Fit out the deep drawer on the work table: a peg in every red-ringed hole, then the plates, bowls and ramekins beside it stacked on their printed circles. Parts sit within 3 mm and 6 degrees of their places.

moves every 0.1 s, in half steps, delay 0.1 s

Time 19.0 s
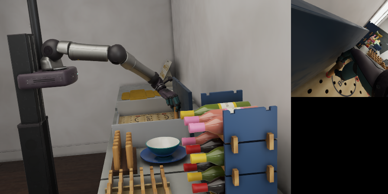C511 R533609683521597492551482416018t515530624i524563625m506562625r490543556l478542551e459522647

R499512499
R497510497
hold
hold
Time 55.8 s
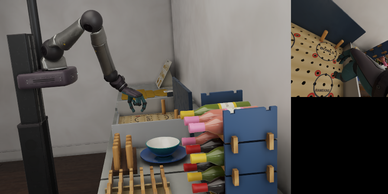C511 R477599652508600498596492473034t515522624i524571625m506571625r490540566l478539560e434480606

R442500363499520499500e409482431
R442500363499522499500e405482435
R442502363499522499500e403484442
R443504365499522499500e402486447
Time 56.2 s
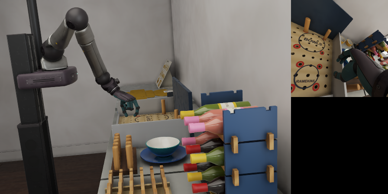C511 R469599632508600496593491464034t515522624i524571625m506571625r490540566l478539560e419477595

R443508365499522499500
R445512369500520497500
R446518373500520497500
R456526398499516499500
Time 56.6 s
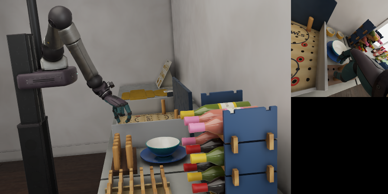C511 R461601610509599495588490453034t515522624i524571625m506571625r490540566l478539560e404476588

R466532425499512499500e454526473
R479526458e475524482
Re485516489
hold
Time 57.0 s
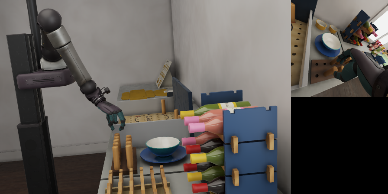C511 R456605598509599494585489448034t515522624i524571625m506571625r490540566l478539560e398479584

hold
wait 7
R500500503
hold
hold
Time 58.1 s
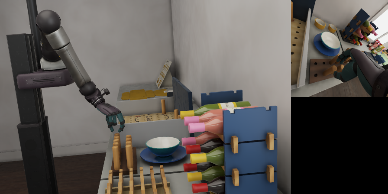C511 R456606598509599494584489447034t515522624i524571625m506571625r490540566l478539560e398479584

hold
R499518504501502501500
R499536507
R499548507e512552487
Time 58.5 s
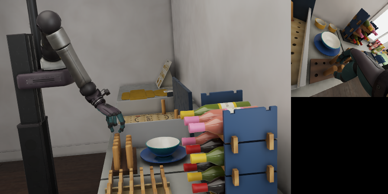C511 R456609599509599495584490447034t515522624i524571625m506571625r490540566l478539560e399482583

R497548506e509554487
R499534501e504540490
Re504520496
R499506501
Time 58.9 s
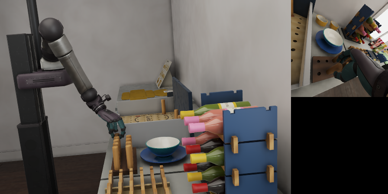C511 R456615599509599495584490447034t515522624i524571625m506571625r490540566l478539560e400488582

hold
hold
R499500501t500505500i500495500m500495500
R499502501
Ri500495500m500495500
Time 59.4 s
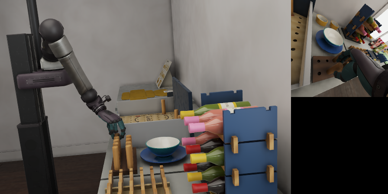C511 R456615599509599495584490447026t515526624i524567625m506567625r490540566l478539560e400489582

R499502501t500504500i500495500m500495500
R499502501t500504500i500495500m500495500
R499502501i500494500m500495500
Rt500499500i500496500m500499500
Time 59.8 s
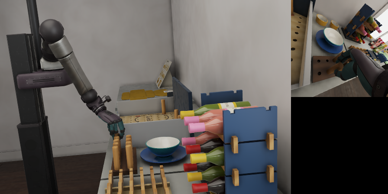C511 R456615599509599495584490447020t515528624i524563626m506563626r490540566l478539560e400489582

R499498501t501505499i499498499m500497499l501500499
R499494501t501511497i499496498m500495497r500500498l501500497
R499486501t502516496i499495498m500494497r500500497
R499474501t501515496i499494498l501500497
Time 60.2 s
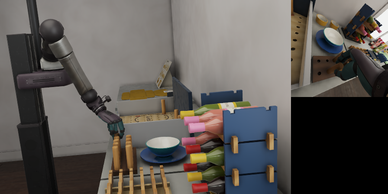C511 R456615599509599495584490447018t515529624i524562625m506562625r491540564l479539558e400489582

R499460501i499493498m500493498r500500497l500500497e492462509
R500436503r500500497e485436516
R502414507l500500498e487412529
R508392518m499493497r500500497l500501498e492390547
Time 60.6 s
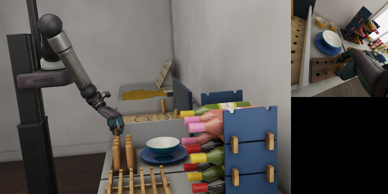C511 R456606599509599495584490447018t515529624i524561625m507562626r491540561l479539555e399480584

R515380536500496500500e499378562
R529384560500494500500r500501497l500501498e515382575
R542396581500490500500e531396581
R551416597500490500500e548420581
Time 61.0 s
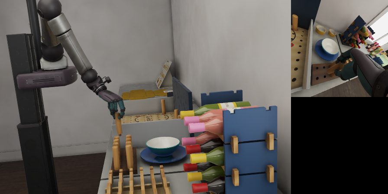C511 R461586608509599495586490449017t515529624i524561625m506562625r491540557l479541552e400461595

R559434610500488500500r499501499l500501499e561440579
R562452618500488500500e569460573
R566464622500486500500e574474570
R566476622500486500500r500502499e577488567
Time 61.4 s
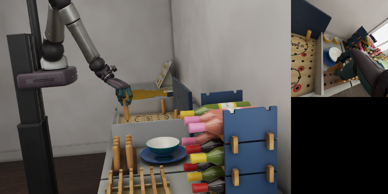C511 R470579625509599495589490455017t515529624i524561625m506562625r490541557l478541552e410453607

R568484624500486500500e580498564
R566492625500486500500e580508564
R568494627500486500500e578514563
R568498627500486500500e576520563
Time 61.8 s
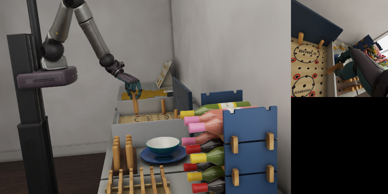C511 R483577647509599496592490463017t515529624i524561625m506562625r490543556l478542551e423453617

R568498627500486500500e571522564
R568498627500486500500e569524567
R566498625500486500500e566526567
R566500625501486499500e563530567
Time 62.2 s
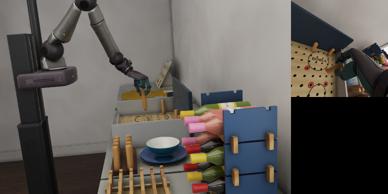C511 R492577665509600496595490469017t515529624i524561625m506562625r490543556l478542551e435457628

R566500625501486499500e559532569
R566504625501486499500e557538570
R568506624500486500500e555544570
R568512624500486500500e555550573
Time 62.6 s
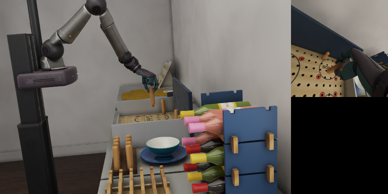C511 R505578688510600497597490477017t515529624i524561625m506562625r490543556l478542551e444462639

R566520622500486500500e555560573
R566532620501488499500
R562546613501488499500
R553568599501490499500
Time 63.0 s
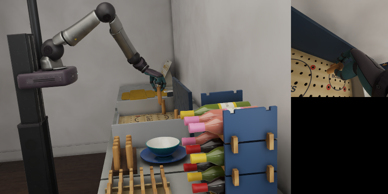C511 R515582706510600498598490483017t515529624i524561625m506562625r490543556l478542551e452472651

R542590581501490499500
R529604551
R515606525e529596536
R503594506e522584521
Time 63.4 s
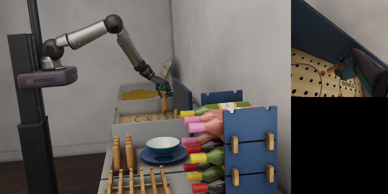C511 R521600717510600499599490488017t515529624i524561625m506562625r490543556l478542551e459487661

R499576499
R497548497499500499500
hold
hold
